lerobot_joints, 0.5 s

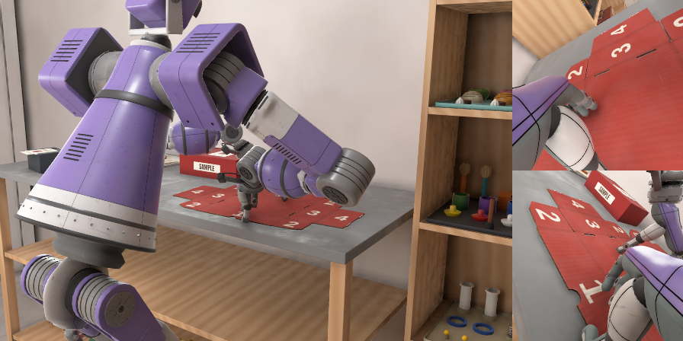R joints 60 48 -77 131 12 -55 48, 367 -29 2, 12 11 -99, 75 64 16, 32, tips 18 14 108, 16 77 108, 6 44 75, -10 40 66. L joints 73 27 -59 84 67 -57 -25, 541 18 15, 3 -2 -100, -41 91 -4, 96, tips 14 11 123, 21 -106 124, 3 -105 125, -13 -107 122. Torso joints 439. Base. Camera -741 -844 433, 80 56 -21, 58 -82 1
{"right_j1.pos": 59.9, "right_j2.pos": 48.0, "right_j3.pos": -77.1, "right_j4.pos": 130.6, "right_j5.pos": 11.7, "right_j6.pos": -55.4, "right_j7.pos": 48.4, "right_grip.pos": 33, "right_thumb_x.pos": 18.2, "right_thumb_y.pos": 13.6, "right_thumb_z.pos": 107.5, "right_index_x.pos": 16.1, "right_index_y.pos": 77.3, "right_index_z.pos": 107.5, "right_middle_x.pos": 6.1, "right_middle_y.pos": 43.5, "right_middle_z.pos": 74.6, "right_ring_x.pos": -10.1, "right_ring_y.pos": 39.7, "right_ring_z.pos": 66.1, "left_j1.pos": 73.5, "left_j2.pos": 27.2, "left_j3.pos": -58.6, "left_j4.pos": 84.3, "left_j5.pos": 67.2, "left_j6.pos": -57.5, "left_j7.pos": -24.7, "left_grip.pos": 100, "left_thumb_x.pos": 14.2, "left_thumb_y.pos": 11.1, "left_thumb_z.pos": 123.3, "left_index_x.pos": 21.1, "left_index_y.pos": -105.7, "left_index_z.pos": 124.2, "left_middle_x.pos": 3.4, "left_middle_y.pos": -105.4, "left_middle_z.pos": 125.2, "left_ring_x.pos": -12.5, "left_ring_y.pos": -106.9, "left_ring_z.pos": 121.6, "t1.pos": 438.6, "forward.pos": 0.0, "left.pos": 0.0, "turn_left.pos": 0.0}

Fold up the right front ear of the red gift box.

{"right_j1.pos": 61.4, "right_j2.pos": 47.7, "right_j3.pos": -76.8, "right_j4.pos": 129.3, "right_j5.pos": 14.4, "right_j6.pos": -54.8, "right_j7.pos": 47.6, "right_grip.pos": 17, "right_thumb_x.pos": 12.2, "right_thumb_y.pos": 19.8, "right_thumb_z.pos": 105.5, "right_index_x.pos": 16.1, "right_index_y.pos": 77.4, "right_index_z.pos": 107.6, "right_middle_x.pos": 6.1, "right_middle_y.pos": 43.5, "right_middle_z.pos": 74.7, "right_ring_x.pos": -10.1, "right_ring_y.pos": 39.6, "right_ring_z.pos": 66.1, "left_j1.pos": 71.5, "left_j2.pos": 27.3, "left_j3.pos": -58.6, "left_j4.pos": 83.5, "left_j5.pos": 67.5, "left_j6.pos": -55.3, "left_j7.pos": -25.4, "left_grip.pos": 100, "left_thumb_x.pos": 32.3, "left_thumb_y.pos": 8.2, "left_thumb_z.pos": 124.2, "left_index_x.pos": 21.1, "left_index_y.pos": -105.7, "left_index_z.pos": 124.2, "left_middle_x.pos": 4.4, "left_middle_y.pos": -109.4, "left_middle_z.pos": 125.2, "left_ring_x.pos": -12.5, "left_ring_y.pos": -106.9, "left_ring_z.pos": 121.5, "t1.pos": 437.8, "forward.pos": 0.2, "left.pos": 0.0, "turn_left.pos": 0.0}
